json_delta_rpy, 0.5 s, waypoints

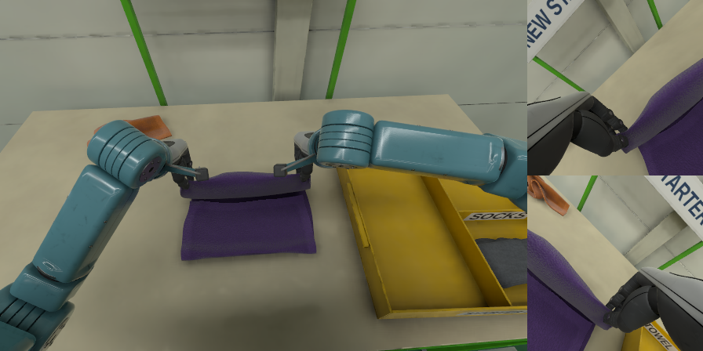R 482 -119 124, 0 0 -100, 100 1 0, 0, tips 13 35 124, 20 50 125, 3 49 126. L 487 134 120, 1 0 -100, -100 -1 -1, 0, tips 16 -35 125, 25 -49 125, 4 -49 126. Base. Head -5 52. Camera 144 -6 555, 62 -5 -79, -8 -100 0

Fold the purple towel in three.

{"right": {"position": {"x": -67.3, "y": 0.0, "z": -56.1}, "rotation": {"roll": -0.1, "pitch": 0.4, "yaw": 0.0}, "thumb": {"thumb_x": 3.6, "thumb_y": 18.2, "thumb_z": -6.3}, "index": {"index_x": 0.1, "index_y": -11.3, "index_z": -5.0}, "middle": {"middle_x": 1.3, "middle_y": -6.9, "middle_z": -3.6}}, "left": {"position": {"x": -62.9, "y": 0.8, "z": -53.2}, "rotation": {"roll": 0.1, "pitch": 0.4, "yaw": 0.0}, "thumb": {"thumb_x": 0.0, "thumb_y": -16.9, "thumb_z": -6.4}, "index": {"index_x": -5.5, "index_y": 12.2, "index_z": -5.4}, "middle": {"middle_x": 0.7, "middle_y": 5.9, "middle_z": -3.6}}, "head": {"pan": 0.1, "tilt": 0.0}}
